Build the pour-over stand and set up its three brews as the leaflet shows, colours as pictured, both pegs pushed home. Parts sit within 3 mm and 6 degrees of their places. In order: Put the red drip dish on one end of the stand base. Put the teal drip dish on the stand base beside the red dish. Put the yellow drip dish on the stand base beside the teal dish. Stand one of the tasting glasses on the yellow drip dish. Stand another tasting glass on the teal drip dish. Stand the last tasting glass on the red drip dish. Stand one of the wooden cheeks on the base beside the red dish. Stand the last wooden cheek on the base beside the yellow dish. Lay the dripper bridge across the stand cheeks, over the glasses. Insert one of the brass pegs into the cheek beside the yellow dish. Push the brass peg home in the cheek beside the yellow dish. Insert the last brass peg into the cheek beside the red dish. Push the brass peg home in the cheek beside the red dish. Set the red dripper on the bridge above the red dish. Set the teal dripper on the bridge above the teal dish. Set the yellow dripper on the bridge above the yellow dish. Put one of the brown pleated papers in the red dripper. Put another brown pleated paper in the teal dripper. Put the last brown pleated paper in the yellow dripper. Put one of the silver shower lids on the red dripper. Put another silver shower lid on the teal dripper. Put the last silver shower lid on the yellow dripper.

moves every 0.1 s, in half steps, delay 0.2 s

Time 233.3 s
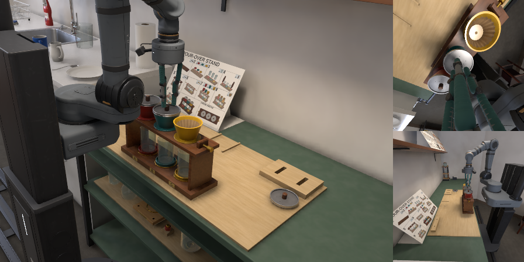C527 R478609517499600501555501416028e448514471

R596522460
R601542457
R599546458
R599546458e569520511
R599546458
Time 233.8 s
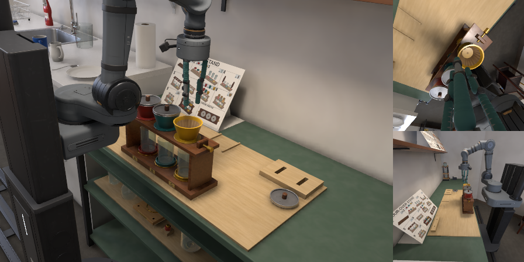C527 R499605509498600501555502416035e455515476

R599546456
R599544458
R598544460
R599546458
R599546458
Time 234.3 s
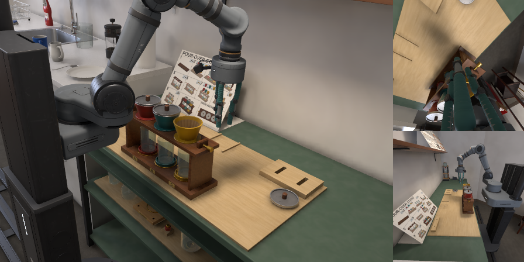C527 R523616499497600501555502416035e476522479

R601546459
R601546459
R599546458
R599548458
R596552460
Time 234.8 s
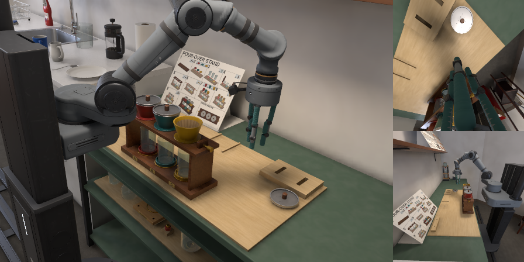C527 R552629488497600501555502416035e499536479

R585568465
R569582471
R545588482
R525582492
R511562497e510544494
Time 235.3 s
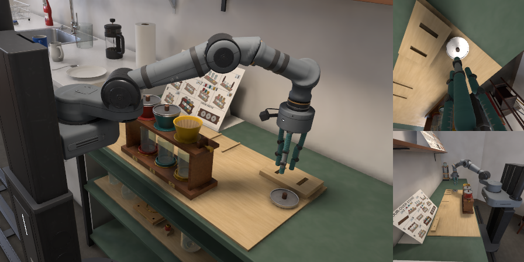C527 R574645479497600501555502416035e519560478

R507538498
R502520499
R502510500
R502506500
hold
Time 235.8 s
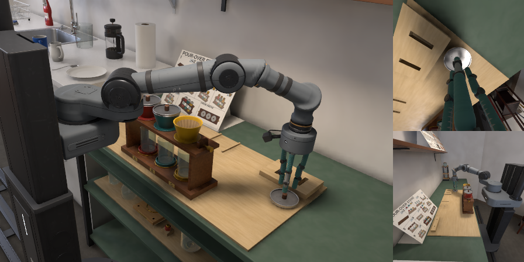C527 R578659478499600501555501416035e522571477

R500502500
hold
hold
R500520500
R500540500500500500475
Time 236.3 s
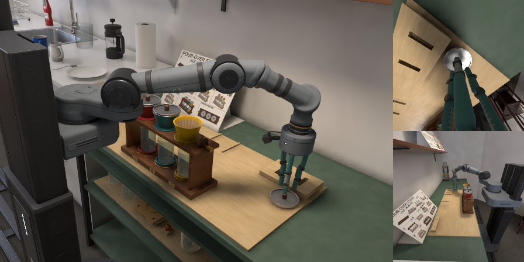C527 R578660478499600501555501416035e522571477

R500546502
R500538502
R500522500
hold
hold
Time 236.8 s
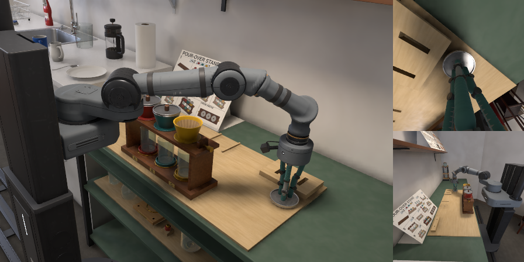C527 R578669478499600501555501416020e523576478

R500466500
R498428500500500500494
R492402500500500500504
R481392504
R469394509
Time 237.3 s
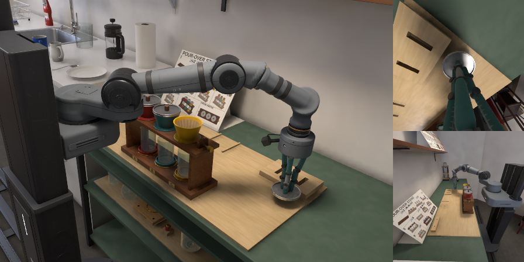C527 R578662478499600501555501416015e522571477

R456398512
R439408514e443418496
R425418519e433420496
R412430522e425420496
R407440525
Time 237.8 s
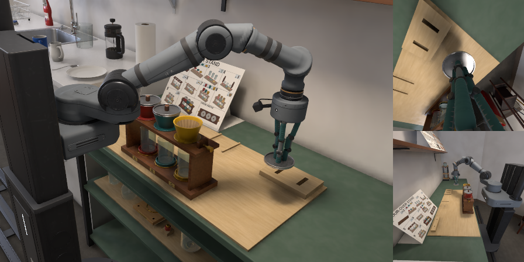C527 R566633481500600500555500416015e511549477

R403446528
R401448527
R401448527
R403448526
R403448526
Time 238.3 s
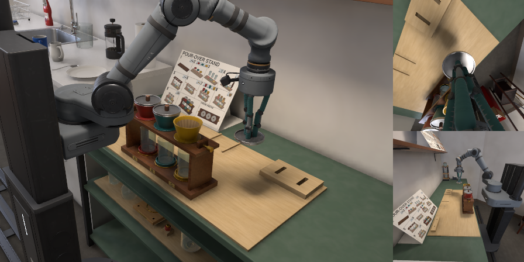C527 R541618487501600500555500416015e488528476

R401448527
R401448527
R401448527
R403450528
R407460527
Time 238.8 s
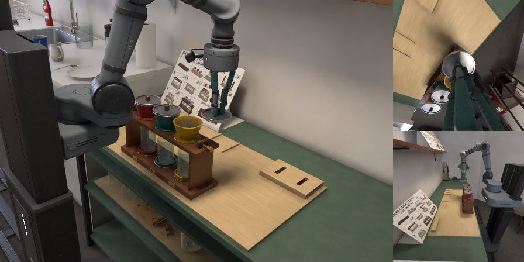C527 R518605493500600501555500416015e464517474

R427500519
R454540513
R480548507
R493534502
R498518500
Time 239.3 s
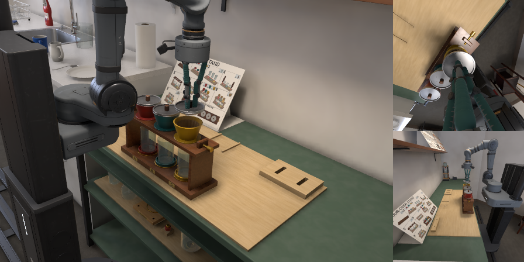C527 R496603498499600500555501416015e448514470

R500510500
hold
R500502502
hold
R500500500
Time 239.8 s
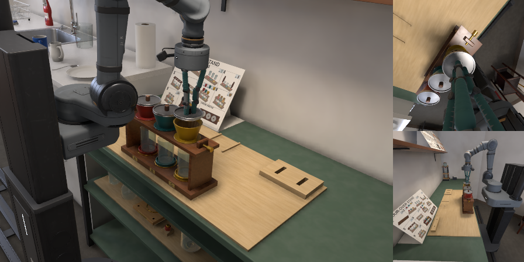C527 R496607498499600500555501416015e450514470

hold
hold
R500518498
R499534498
R499532498
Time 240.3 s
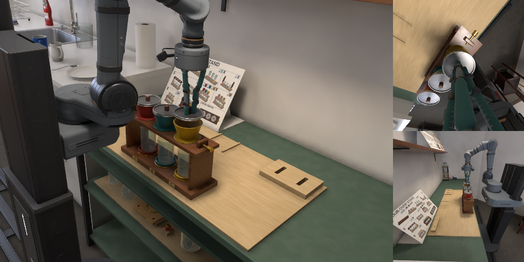C527 R496608499499600501555501416015e450514470

R500520500
hold
R500502500
hold
hold
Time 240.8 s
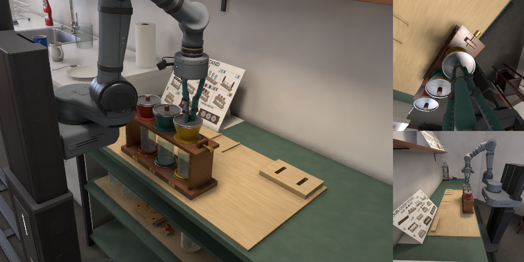C527 R496614498499600501555501416015e452514471

R500500500500498500513
hold
hold
hold
hold
hold
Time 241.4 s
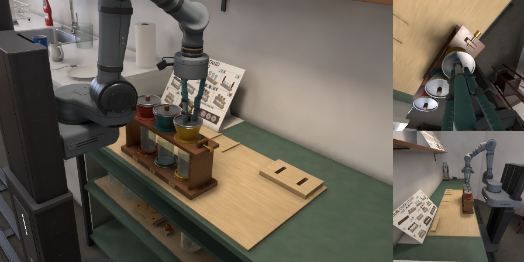C527 R496614498499600501555501417027e452514471

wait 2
R500468500
R500436500500500500540
R498424501500492500540
R498430501500482500540
R500434502500472500540
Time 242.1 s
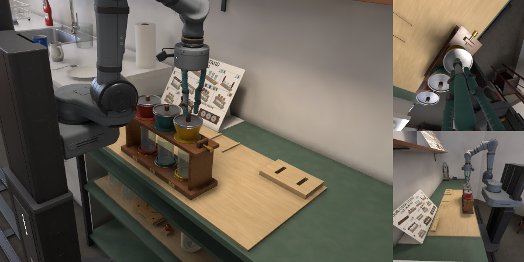C527 R496605498499600501556501417029e449514470

R499436504500466500540
R497436503500464502540
R497438503498464501540
R499448504498470500540
R499460504500476500540
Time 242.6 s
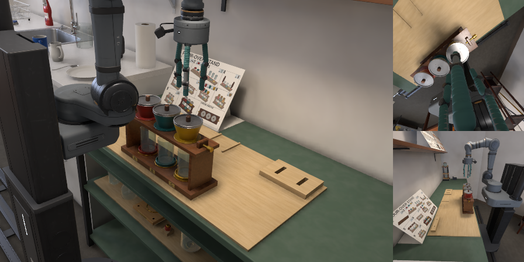C527 R495587499499600501577501436070e446514468

R498478501500486502540
R500492500500496502536
R500500500
hold
hold
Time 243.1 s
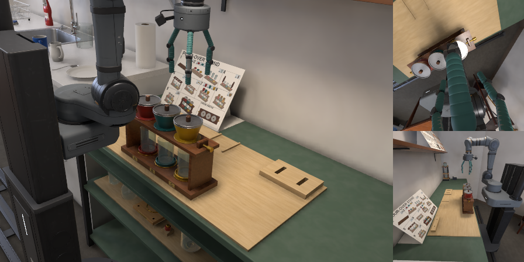C527 R495580499499600501585501448110e446514469

hold
hold
hold
hold
hold
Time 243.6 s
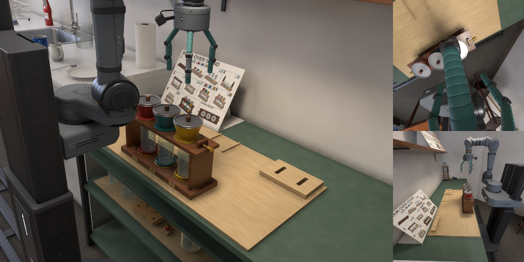C527 R495580499499600501585501448128e446514469

hold
hold
hold
hold
hold
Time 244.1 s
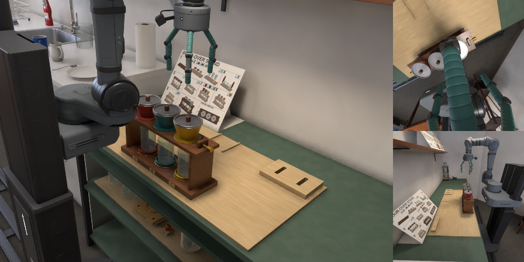C527 R495580499499600501585501448128e446514469

done
